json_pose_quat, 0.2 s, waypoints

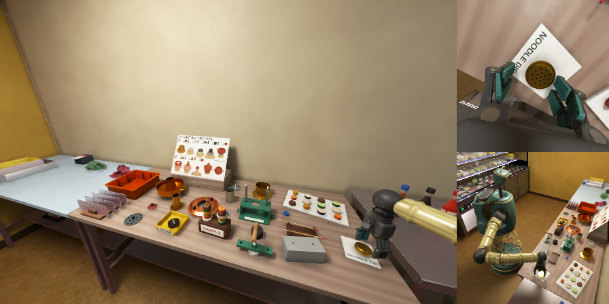R 582 -659 854, -1 0 -100, 100 -9 -1, 74. Base. Camera 143 -10 1452, 94 -8 -32, -8 -100 0
{"arm": {"position": [0.582, -0.659, 0.854], "rotation": [0.002, -0.740, -0.673, 0.003], "gripper": 0.074}, "base": [0.000, 0.000, 0.000]}

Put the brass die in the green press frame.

{"arm": {"position": [0.582, -0.662, 0.851]}}
